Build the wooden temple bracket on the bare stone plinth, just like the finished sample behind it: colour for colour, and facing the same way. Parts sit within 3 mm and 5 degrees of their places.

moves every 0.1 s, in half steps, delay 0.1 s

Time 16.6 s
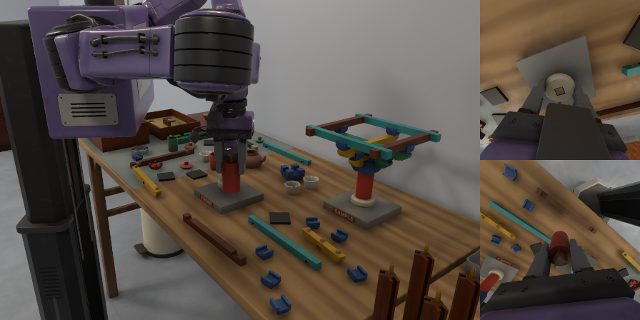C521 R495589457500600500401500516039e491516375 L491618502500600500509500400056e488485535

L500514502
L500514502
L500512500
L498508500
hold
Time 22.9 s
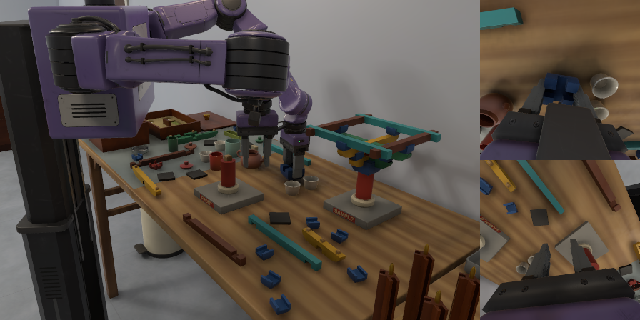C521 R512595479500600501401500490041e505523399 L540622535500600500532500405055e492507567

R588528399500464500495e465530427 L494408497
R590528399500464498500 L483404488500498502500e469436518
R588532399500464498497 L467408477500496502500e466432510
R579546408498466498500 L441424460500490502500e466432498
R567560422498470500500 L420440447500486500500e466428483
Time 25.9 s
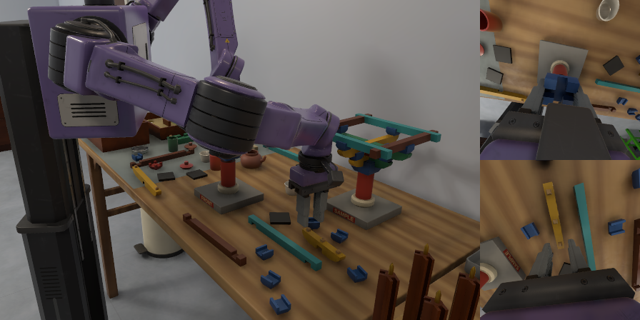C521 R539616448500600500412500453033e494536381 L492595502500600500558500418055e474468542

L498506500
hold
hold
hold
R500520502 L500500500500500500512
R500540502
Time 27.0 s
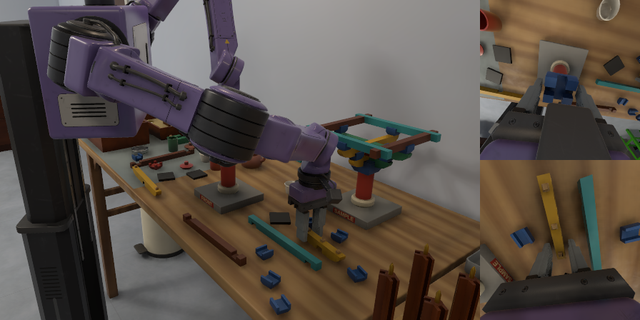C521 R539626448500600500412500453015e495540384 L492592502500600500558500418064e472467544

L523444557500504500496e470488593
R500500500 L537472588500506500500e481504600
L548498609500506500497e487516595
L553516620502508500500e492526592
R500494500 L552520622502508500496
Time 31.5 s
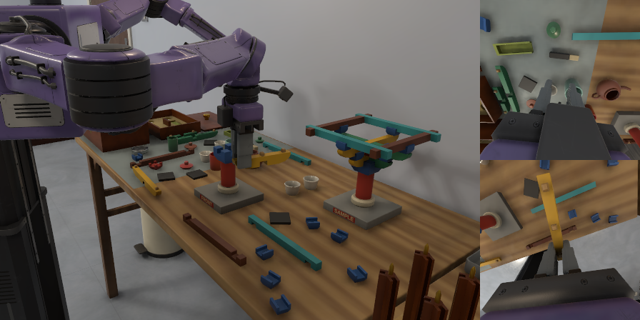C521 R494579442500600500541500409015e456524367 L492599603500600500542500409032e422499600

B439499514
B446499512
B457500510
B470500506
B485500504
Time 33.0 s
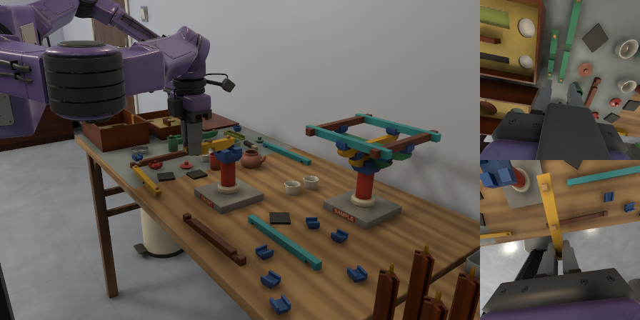C521 R473579460500600500558500418015e450524380 L441599618500600501558500419032e372499602

hold
hold
hold
hold
hold
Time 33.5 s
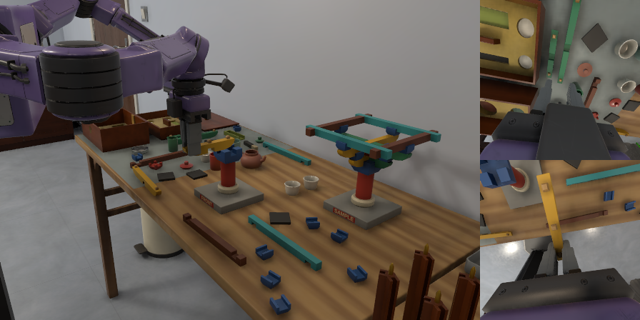C521 R473579460500600500557500418015e449524379 L441599618500600500558500419032e373499602

hold
hold
L512506520
L527512542
L545520569
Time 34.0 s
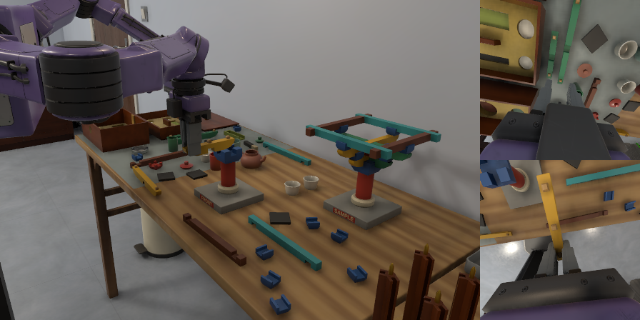C521 R473579460500600500557500418015e449524379 L443600621500600500558500419032e375500602

L553528584
L552544581
L541562568
L527570542
L513564522
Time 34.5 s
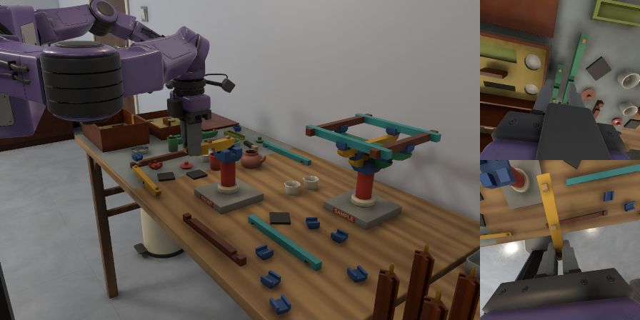C521 R473579460500600500557500418015e449524379 L452609636500600500558500419032e386513599

L505542507
hold
hold
L500500500
hold
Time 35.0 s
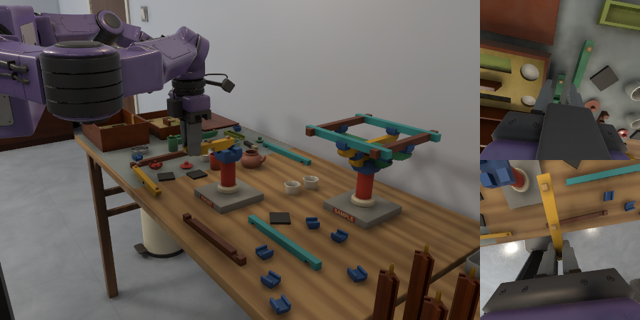C521 R473579460500600500557500418015e449524379 L453616637500600500558500419032e391521597

L500504500500500500493
L498520498
L499540496
L499554496
L498556498
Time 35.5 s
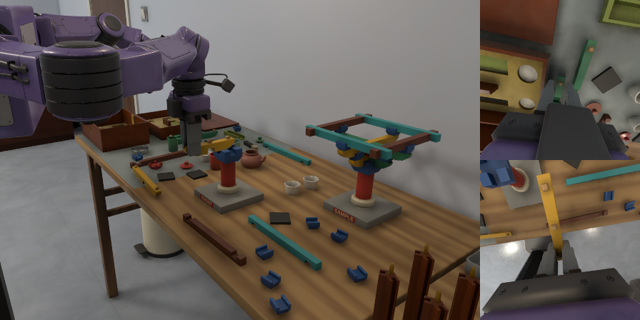C521 R473579460500600500557500418015e449524379 L453620637500600500558500419025e392523596

L500538500
hold
hold
hold
L498500500500500500483
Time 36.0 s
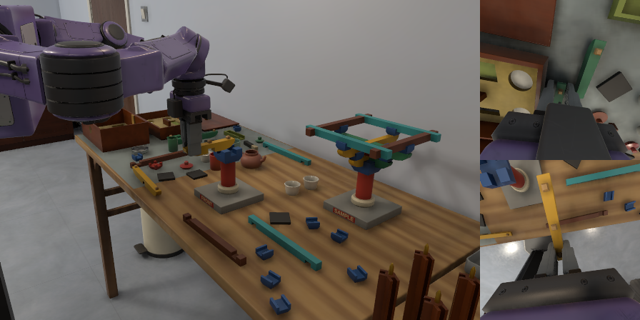C521 R473579460500600500557500418015e449524379 L453626637500600500558500419025e394529595

hold
L500500500
hold
L500496500
L500472500
L500442500
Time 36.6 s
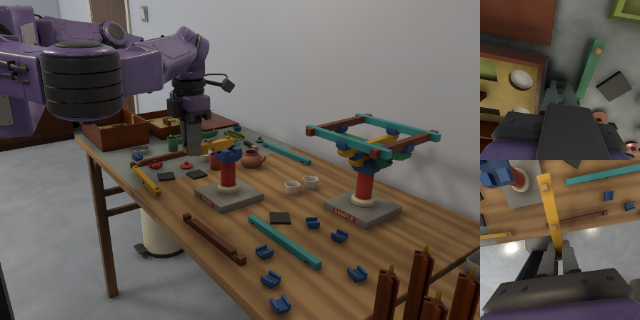C521 R473579460500600500557500418015e449524379 L453626637500600500558500419015e393529595

L500412498e475434521
L501400490e471428518
L508402471500508500500e472428514
L517412446500518500500
L527434415500530502500
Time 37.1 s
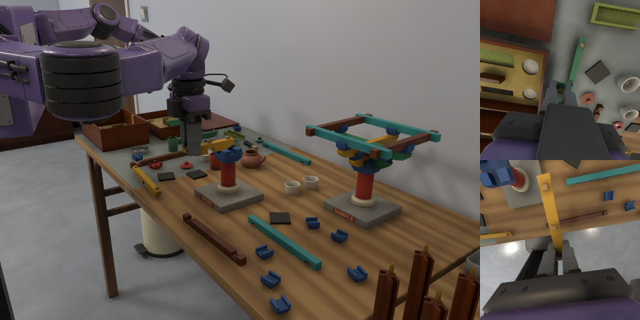C521 R473579460500600500557500418015e449524379 L454607634501600501557500418015e388516598

L535454392498538502500
L539470376498542502500
L539476372498542500500e517466480
L541478372500542500500e521472477
L541478372500542500500e526478473
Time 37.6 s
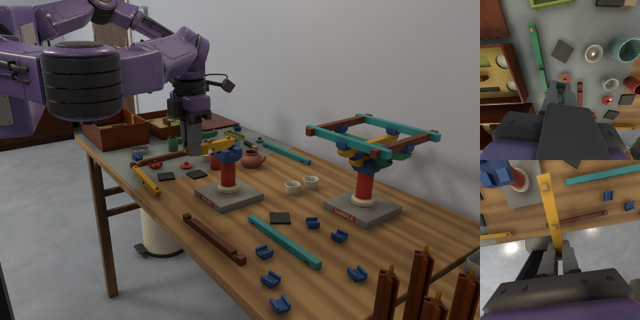C521 R473579460500600500557500418015e449524379 L462598610500600500531500405015e389504596

L541476372500542500500e534480468
L541476370498542500500e537482465
L541476372498544500500e539484461
L541478372498544500500e542488457
L541478372500544500500e543492453
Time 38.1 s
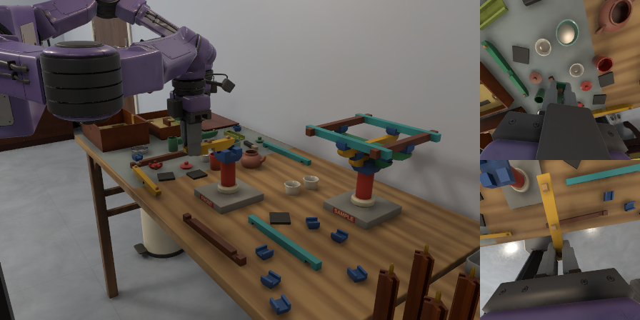C521 R473579460500600500557500418015e449524379 L471593582500600500499500400015e396499589

L541478372500542500500e545496449
L541476372500542500500e546498446
L539476372500542500500e546500442
L539476372500542500500
L539478372498542500500
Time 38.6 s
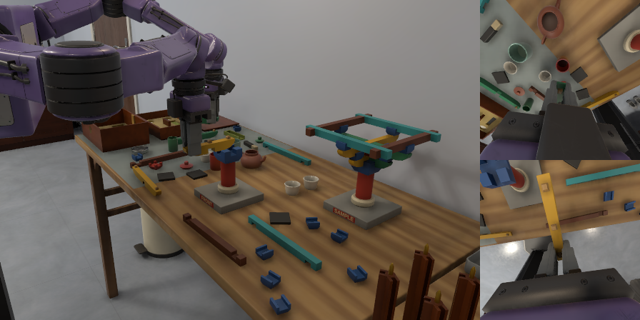C521 R473579460500600500557500418015e449524379 L480588554500600500467500406015e405498577

L541478372498542500500
L541478372498542500500
L541476374500542498500e541522421
L540478378500542498500e537528418
L535482392500536498500e530530425
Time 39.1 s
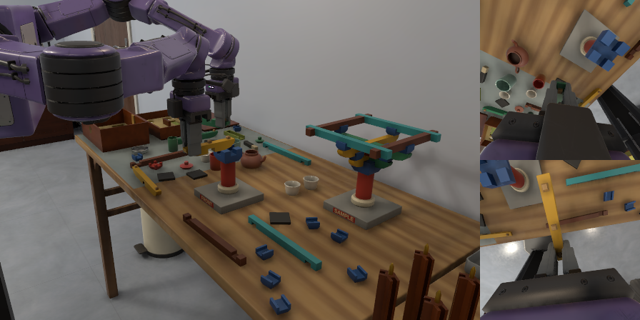C521 R473579460500600500557500418015e449524379 L489583527500600500439500421015e415500561

L527486415500530500500
L517490448
hold
hold
hold
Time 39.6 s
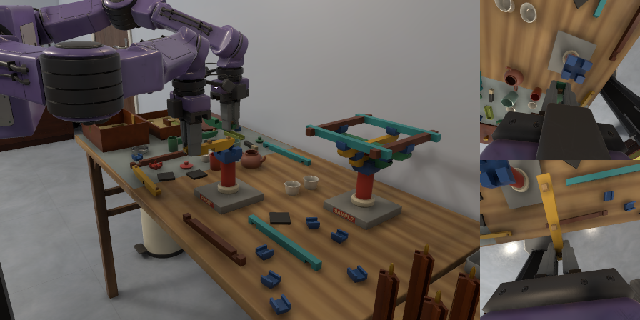C521 R473579460500600500557500418015e449524379 L493581512500600500427500432015e420505548

hold
hold
B500500495
B500500481
L498500498 B500500462
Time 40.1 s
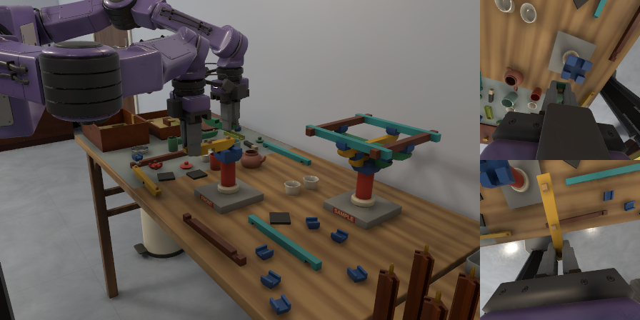C521 R473579459500600500556500417015e449524379 L494581512500600500426500432015e420505548

R499500496 L499498496500502500500 B500500450
L499498492 B500500452
B500500467
R500498502 L500500502
R501498508 L501500510
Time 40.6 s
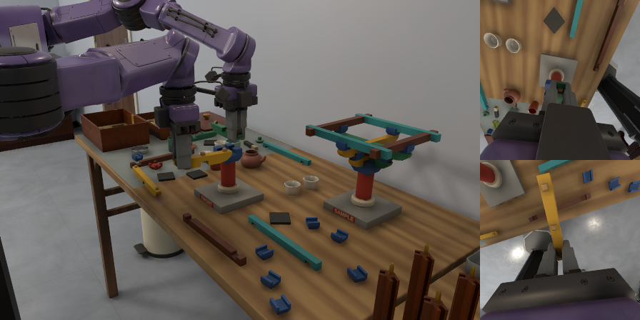C521 R470579442500600501544501410015e435525366 L497581490500600500417500444015e430505538

hold
L499500504
hold
hold
hold
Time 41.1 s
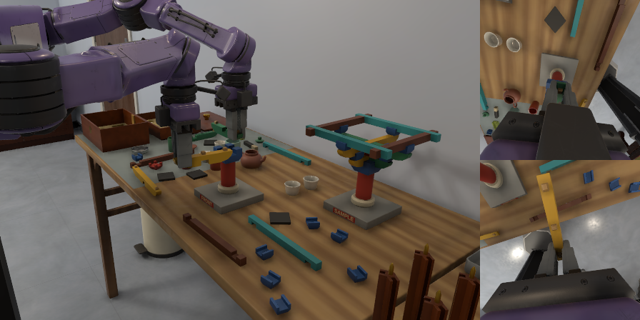C521 R470579443500600500545500411015e435524367 L497581492500600500418500443015e430505538

hold
L501512504
L503526504
L505536505
L505534505
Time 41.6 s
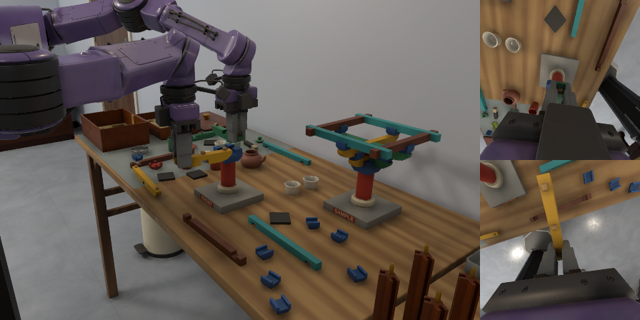C521 R470579443500600500545500411015e435524367 L498583493500600500418500443015e430506538

L503522504
hold
hold
hold
hold
L500500500
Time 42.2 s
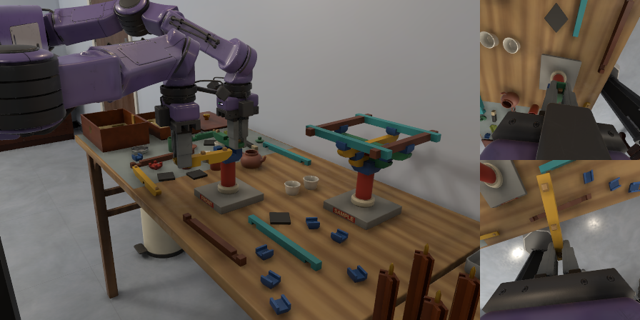C521 R470579443500600500545500411015e435524367 L498587493500600500417500443015e431509537

L498502498500498500500
L498506498
L498510498
L500514500
L500514500
L500514500
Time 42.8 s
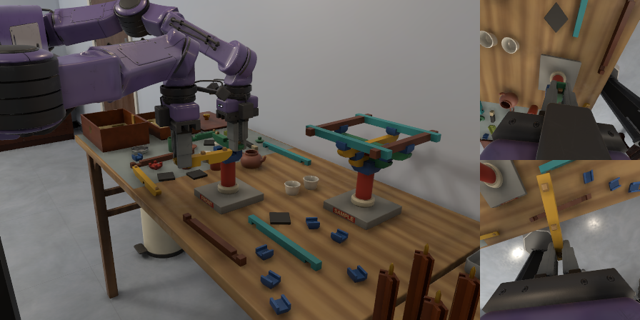C521 R470579443500600500545500411015e435524367 L498589493500600500418500443015e431509537

L500514500
L500514500
L498512500
hold
hold
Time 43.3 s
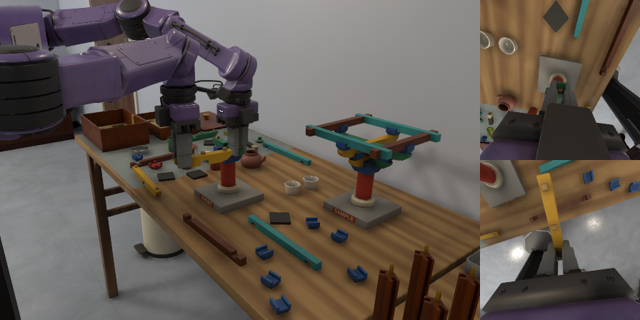C521 R470579443500600500545500411015e435524367 L498592493500600500418500443015e431511537

hold
hold
L500500500500500500512
hold
L500500500
hold
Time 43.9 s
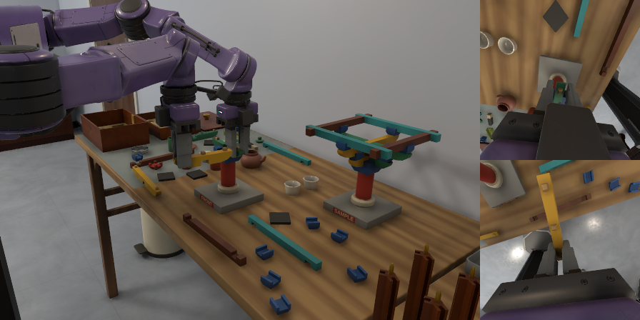C521 R470579443500600500545500411015e435524367 L498592493500600500418500443027e431511537

L500484500
L500460500
L491440509500498500500
L471436524500496500503e486444549
L445452547500492500506
L423480566500488500500
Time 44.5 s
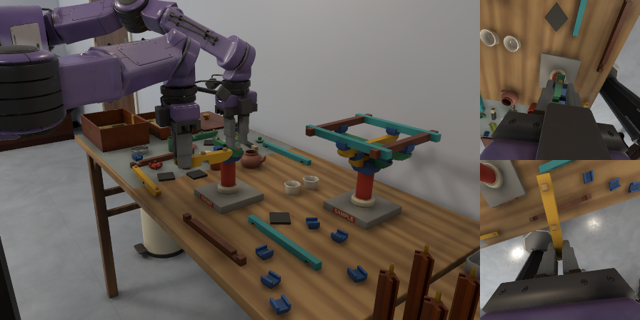C521 R470579443500600500545500411015e435524367 L497584494500600500419500442030e430505539

L407504578500486502503
L400516584500486502500
L400518584500486502503e449458594
L400518584500486502500
L400518584500486502504
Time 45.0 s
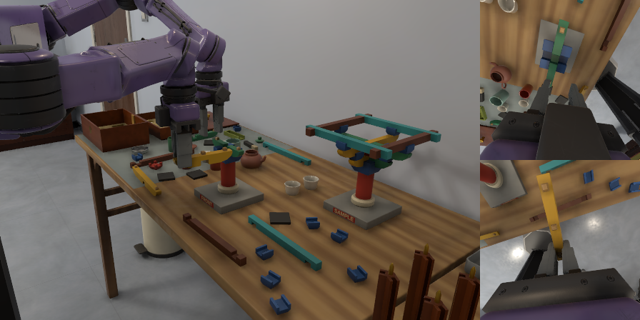C521 R470579443500600500545500411015e435524367 L478583510501600500424500435039e421491560

L400520586500486502500
L400520586500486502503e433478576
L398520583500486502500e429484575
L403526580502486502503e430492571
L407540576502486502500
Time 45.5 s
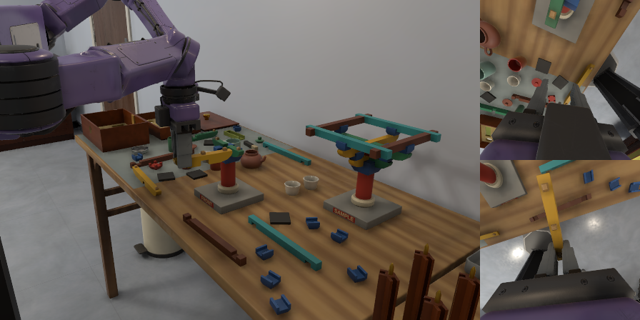C521 R470579443500600500545500411015e435524367 L455587530501600499432500426049e404485581

L425554563502488502500
L450564540
L477554519
L491534505
L498512500500500500500
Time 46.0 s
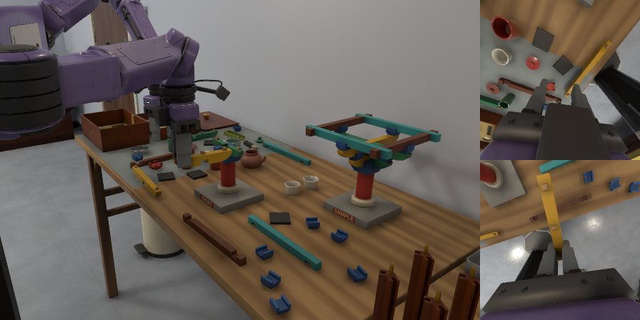C521 R470579443500600500545500411015e435524367 L443598540500600500437500422049e399488586

hold
hold
hold
B500500505
B500500520
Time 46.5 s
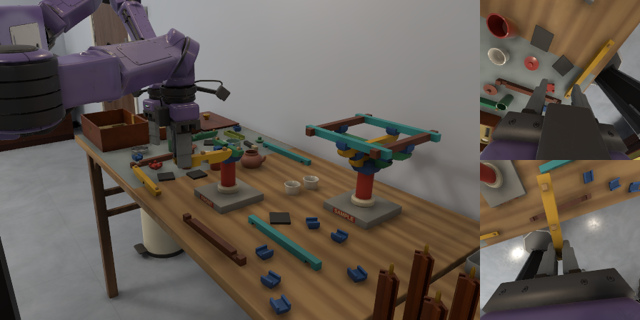C521 R470579443500600500545500411015e435524367 L442599540500600500437500422049e400488586

L500500502 B500500538
R499498504 B500500549
B500500546
B500500532
hold
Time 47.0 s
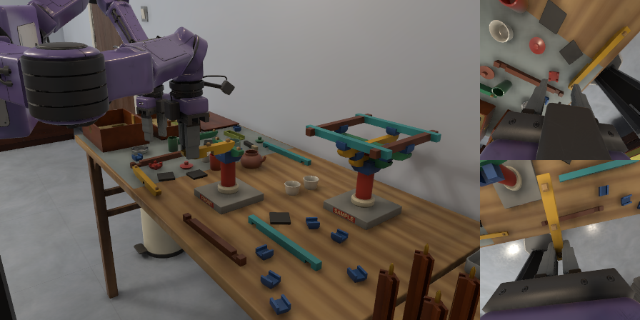C521 R473579457500600500555500416015e447524377 L434599550500600500447500415049e386488591

R501502492 L503498494
hold
hold
hold
hold
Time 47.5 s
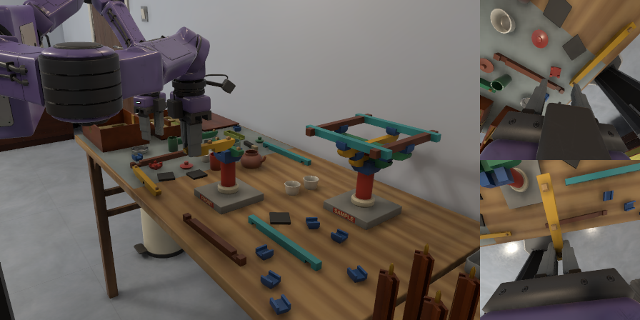C521 R473579459500600501557501418015e449525379 L432599552500600500448500414049e384488592

R505500525 L498520512
R514500548 L497542522
R521500582 L497568526
R529498605 L499582526e527546508
R529498619e544504609 L498580516
